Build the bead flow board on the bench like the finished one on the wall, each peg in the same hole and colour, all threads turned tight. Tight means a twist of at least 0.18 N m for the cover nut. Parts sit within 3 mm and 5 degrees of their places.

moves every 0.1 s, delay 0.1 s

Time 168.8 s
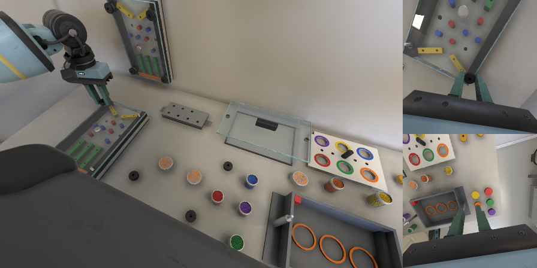C553 R607564245500600501591501459026e633535177 L419596355498600491403500523025e374546299

L500497500500513500500
hold
hold
L500500500
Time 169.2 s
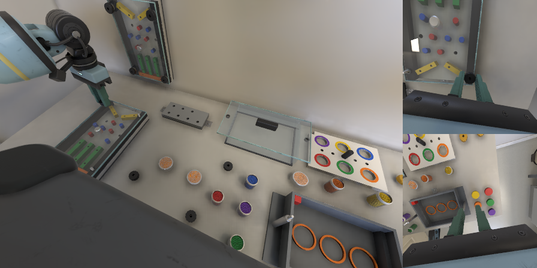C553 R607564245500600501591501459026e633535177 L418596355495600492414499552025e374546299

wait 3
L500500500500500500510
L500500500500500500508
hold
hold
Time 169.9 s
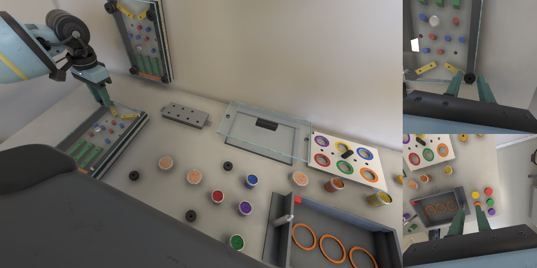C553 R607564245500600501591501459026e633535177 L418596355495600492414499552033e374546299

L500500499500499500500
L500499500500480500500
L500498500500457500500
L500499500500444500500
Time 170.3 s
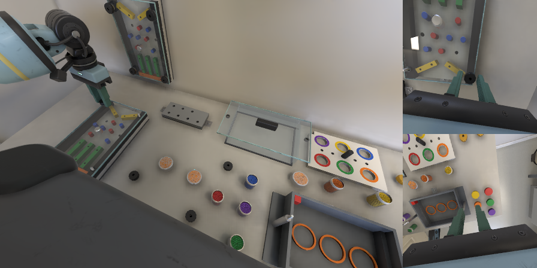C553 R607564245500600501591501459026e633535177 L419595355495600492413499549033e374546299

L500500500500440500500
L500500500500439500500
L501500500500440499500
L501500500500441499500
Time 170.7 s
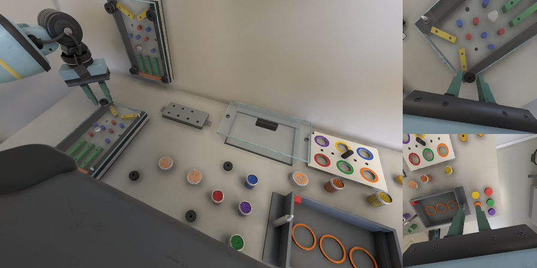C553 R607564245500600501591501459026e633535177 L419595355504600492409500459033e373546297

L500499500500442500500
L500500500499442500500
L500500501500442499500
L500500501500443499500
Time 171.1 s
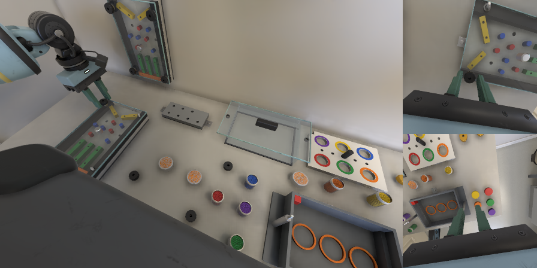C553 R607564245500600501591501459026e633535177 L419595355510599498472501404033e370545293

L500500500500445500500
L500500500500445500500
L500500500499445500500
L499500500499445501500e499496501
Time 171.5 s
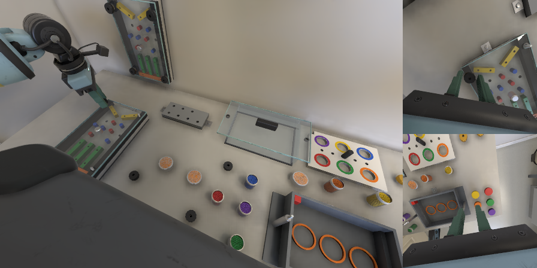C553 R607564245500600501591501459026e633535177 L419595355510599506542501409033e367544291

L500501500498446501500
L500500501498445501500
L500501500497444500500
L500500500497443500500
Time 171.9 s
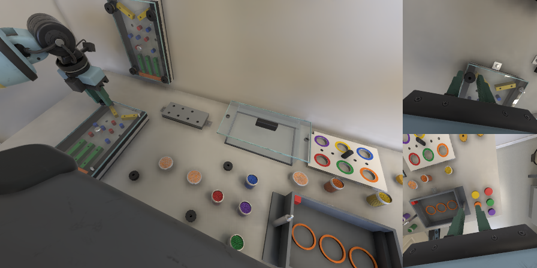C553 R607564245500600501591501459026e633535177 L419595355503600509595500468033e368543292

L500501499497442499500
L500501500498441499500
L500500500498440498500
L500500500498439498500
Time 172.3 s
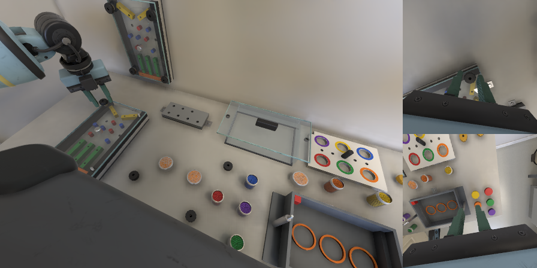C553 R607564245500600501591501459026e633535177 L419595355498600505581499559033e370545294

L500500500499439498500
L500501500499440498500
L500501500500440498500e498497498
L500500500500442499500
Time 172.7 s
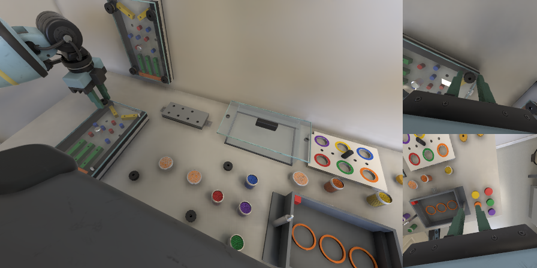C553 R607564245500600501591501459026e633535177 L419595355499600501505499600033e371546295

L500499500500462500500
L500500500500485500500
hold
hold
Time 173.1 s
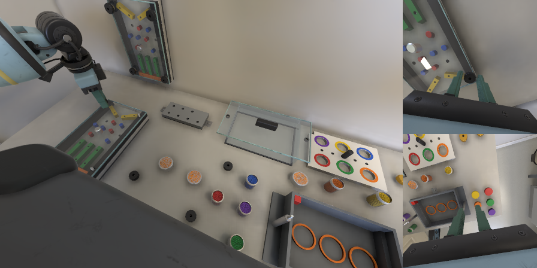C553 R607564245500600501591501459026e633535177 L419596355500600501451499587033e371545295

L500500500500501500483
hold
L500500500500500500500
hold
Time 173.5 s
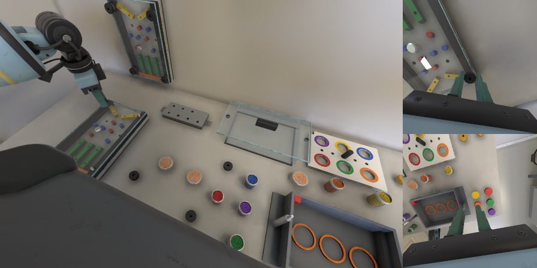C553 R607564245500600501591501459026e633535177 L419596355500600501451499587025e371545295

L500500500500502500500
L500500500500522500500
L500500500500545500500
L500500500500557500500
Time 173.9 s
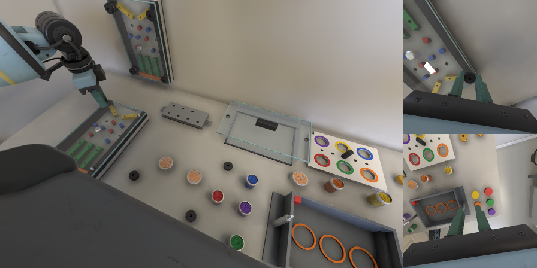C553 R607564245500600501591501459026e633535177 L419596355500600501471499596025e371545295

L500500500500559500500
L500500500500560500500
L500500500500560500500
L500500500500560501500
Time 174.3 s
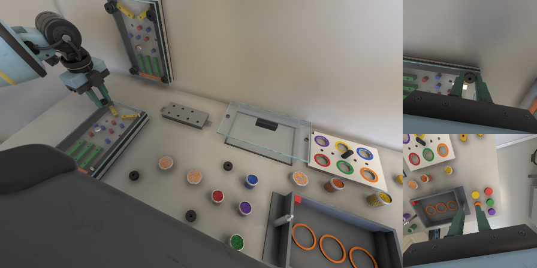C553 R607564245500600501591501459026e633535177 L419596355500600501555499584025e371546295

L500500500500560501500e500495501
L500500500500560500500
L500500500500559500500
L500500500500559500500
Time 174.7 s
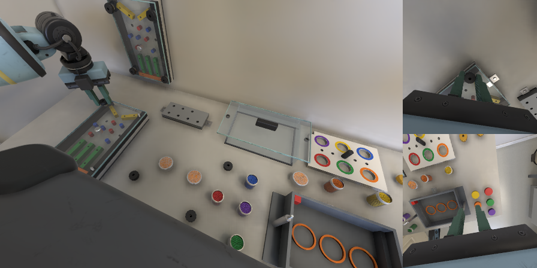C553 R607564245500600501591501459026e633535177 L419596355500600501599500511025e371545295

L500500500500560500500
L500500500500560500500
L500500500500560500500
L500500500500560500500
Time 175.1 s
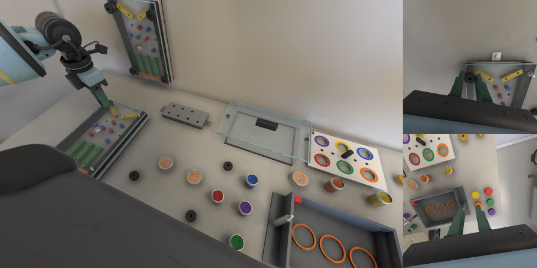C553 R607564245500600501591501459026e633535177 L419596355500600501572500431025e371545295

L500500500500560500500
L500500500500560500500
L500500500501560500500
L500500500501560500500
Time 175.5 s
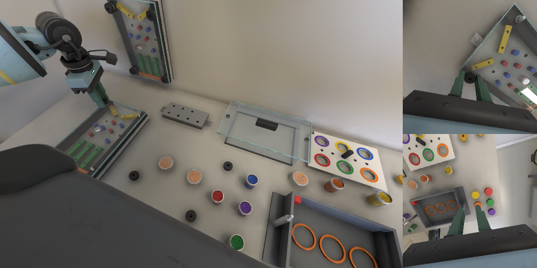C553 R607564245500600501591501459026e633535177 L419596355500600501492501400025e371545295

L500500500500559500500
L500500500500559500500e500496501
L500500500500560500500
L500500500500560500500
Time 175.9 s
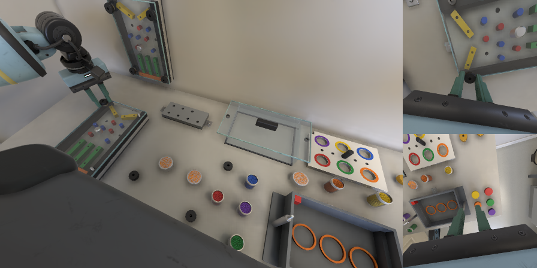C553 R607564245500600501591501459026e633535177 L419595355500600501419501442025e371545295

L500500500501560500500
L500500500501560500500
L500500500500557500500
L500500500500537500500
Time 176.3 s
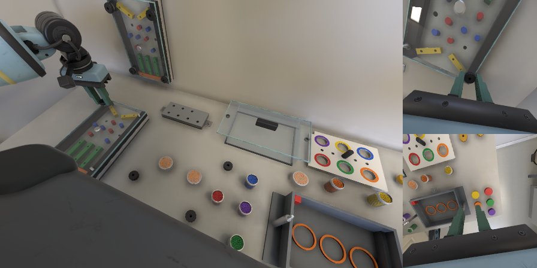C553 R607564245500600501591501459026e633535177 L419595355500600501403500526025e371545295

L500500500500515500500
hold
hold
L500500500500500500510
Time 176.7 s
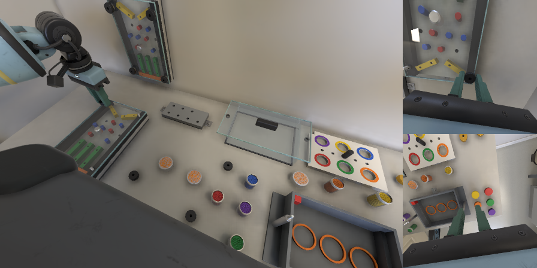C553 R607564245500600501591501459026e633535177 L419596355500600501412500547025e371545295

L500500500500500500508
hold
hold
L500500500500497500500
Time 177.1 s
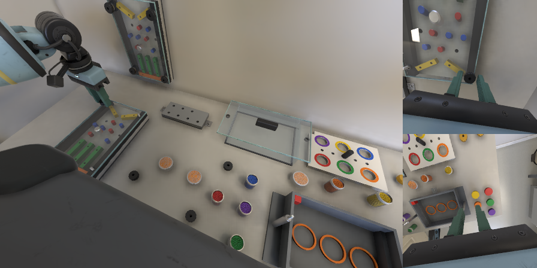C553 R607564245500600501591501459026e633535177 L419596355500600501412500547033e371545295

L500500500500478500500
L500500500500455500500
L500500500500443500500
L500500500500441500500
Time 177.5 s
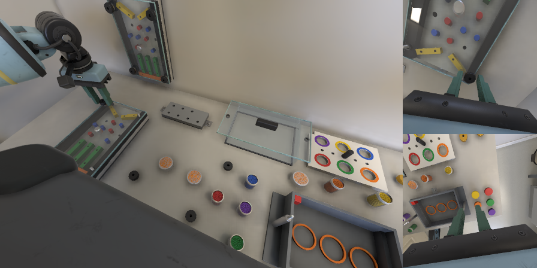C553 R607564245500600501591501459026e633535177 L419595355500600501400500506033e371545295

L500500500500440500500
L500500500500440500500e499497499
L500500500500441500500
L500500500500441499500
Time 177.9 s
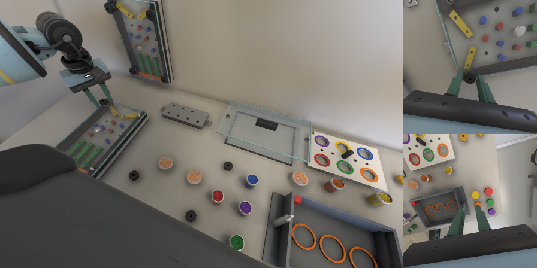C553 R607564245500600501591501459026e633535177 L419596355500600501424501435033e371545295

L500501499500440499500
L500500500500440500500
L500499500500440500500
L500500500500440500500
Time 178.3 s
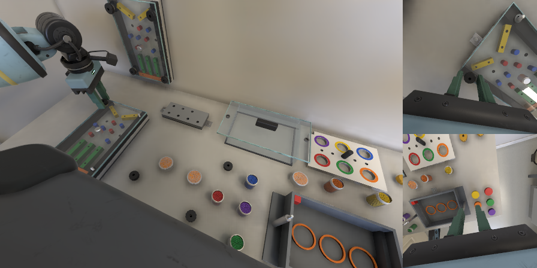C553 R607564245500600501591501459026e633535177 L419596355500600501513501401033e371545295

L500500500500441500500
L500500500500441500500
L500500500500440500500e500497501
L500500500500440500500
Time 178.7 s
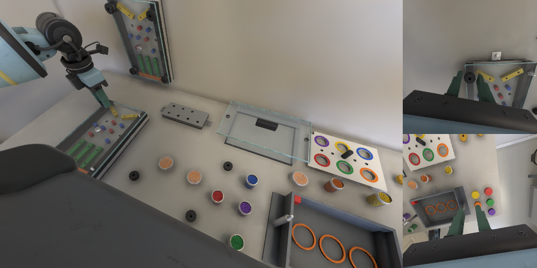C553 R607564245500600501591501459026e633535177 L419596355500600501584501446033e371546295

L500499500500440499500
L500500500500441499500
L500500500500441500500
L500501500500440500500
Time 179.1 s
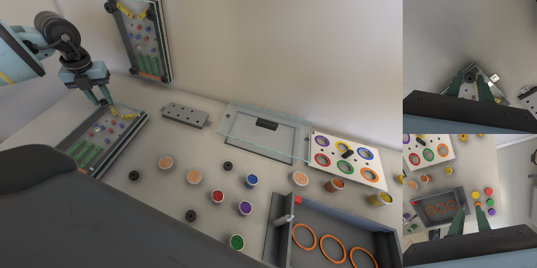C553 R607564245500600501591501459026e633535177 L419595355501600501598499520033e370545295

L500500500500440500500
L500500500500440500500
L500500500500441500500
L500500500500441500500e499497499
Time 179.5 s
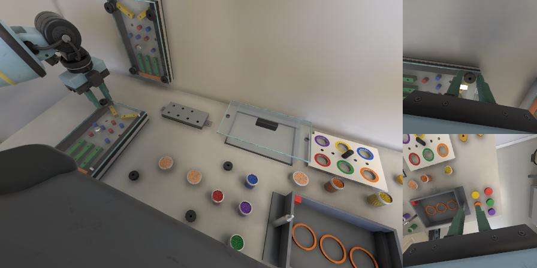C553 R607564245500600501591501459026e633535177 L419595355500600502537499593033e371545295

L500500500500440500500
L500500500500443500500
L500501500500462499500
L500500501500485499500
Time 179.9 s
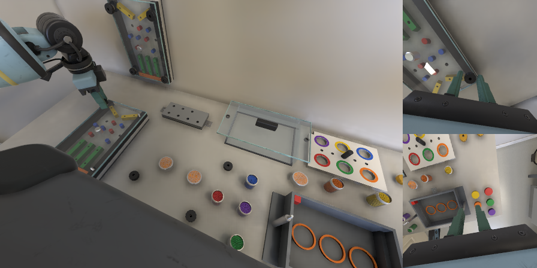C553 R607564245500600501591501459026e633535177 L419596355500600501457498590033e371545295

hold
hold
L500500499500500500483
hold
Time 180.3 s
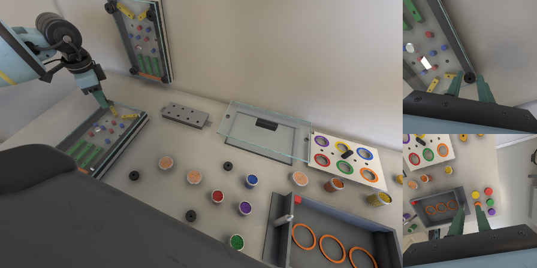C553 R607564245500600501591501459026e633535177 L419596355500600501451499587033e371545295

hold
L500500500
L500500500500503500500
L500500500500522501500
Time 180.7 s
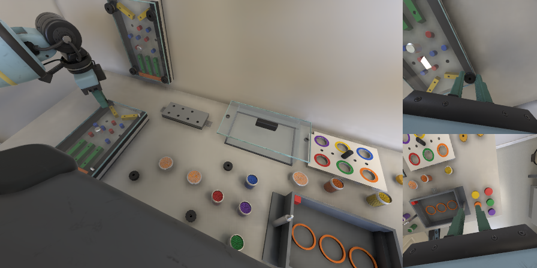C553 R607564245500600501591501459026e633535177 L419596355500600502451499587025e370545295

L500500500500545501500
L500500500500557500500
L500500500500559500500
L500500500500560500500
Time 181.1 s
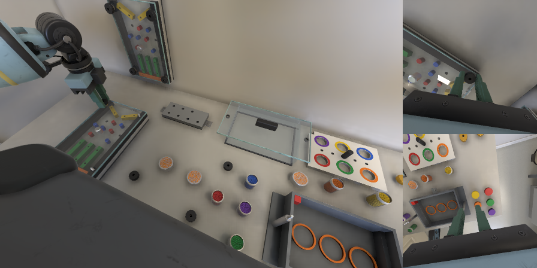C553 R607564245500600501591501459026e633535177 L419596355500600501514499599025e371546295

L500500500500560501500
L500500500500560501500
L500500500500559500500e499498499
L500500500500559500500
